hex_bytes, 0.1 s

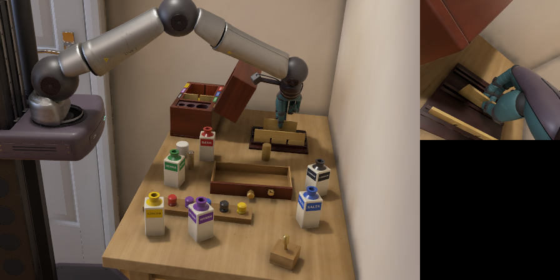R 239 603 1320, 0 100 0, 13 0 99, 0, tips 15 39 124, 23 53 125, 6 52 126, -10 40 61, -21 39 55. Base. Camera 667, 1 45 89, 100 -3 0

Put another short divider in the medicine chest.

7FE7FF7F7800800800FFF800800800800800800800800800800800800800800800800800800
